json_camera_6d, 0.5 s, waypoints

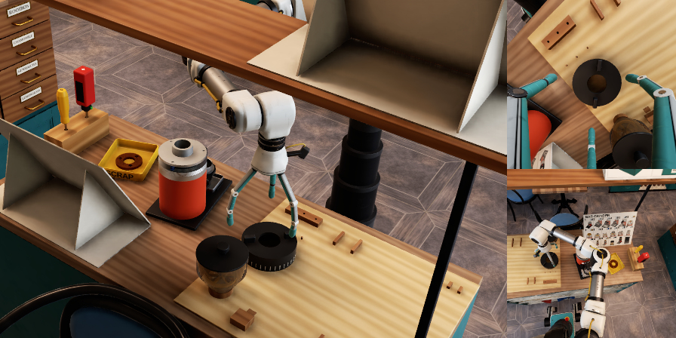R 27 110 1633, -6 81 59, -21 56 -80, 154, tips 0 -84 200, 72 42 200, -72 42 200. Base. Camera 1991, 6 -81 -58
{"arm": {"position": [0.027, 0.110, 1.633], "rotation": [0.976, 0.172, -0.137, -0.212, 0.565, -0.798], "gripper": 0.154, "thumb": [0.000, -0.084, 0.200], "index": [0.072, 0.042, 0.200], "middle": [-0.072, 0.042, 0.200]}, "base": [0.000, 0.000, 0.000]}

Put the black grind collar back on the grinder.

{"arm": {"position": [0.038, 0.135, 1.639], "rotation": [0.991, 0.119, -0.059, -0.117, 0.568, -0.814], "gripper": 0.154, "thumb": [0.000, -0.083, 0.200], "index": [0.072, 0.042, 0.200], "middle": [-0.072, 0.042, 0.200]}, "base": [0.000, 0.000, 0.000]}
